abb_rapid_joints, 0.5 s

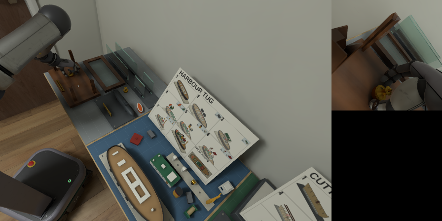R joints 107 13 41 110 59 68 -39, 465 -49 840, 0 0 -100, 84 -54 0, 34, tips 13 16 105, 20 63 105, 6 62 106, -8 34 55. Torso joints 795. Base. Camera -81 -680 1565, 60 9 -80, 34 -93 15
MoveAbsJ [107.5,13.2,40.9,110.3,59.4,67.7,-39.1], vmax, fine, tool0;
g_MoveTo 33.9;
Set_thumb [12.5,16.1,104.8];
Set_index [19.6,62.7,105.2];
Set_middle [5.7,62.5,105.7];
Set_ring [-8.4,33.8,55.4];
Set_torso [795.3];
Set_base [0.0,0.0,0.0];

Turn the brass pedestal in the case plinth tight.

MoveAbsJ [113.5,21.4,30.9,117.6,30.7,42.2,-58.7], vmax, fine, tool0;
g_MoveTo 34.0;
Set_thumb [12.7,15.6,104.3];
Set_middle [5.7,62.9,105.7];
Set_ring [-8.4,33.8,54.8];
Set_base [-0.1,-0.2,0.0];
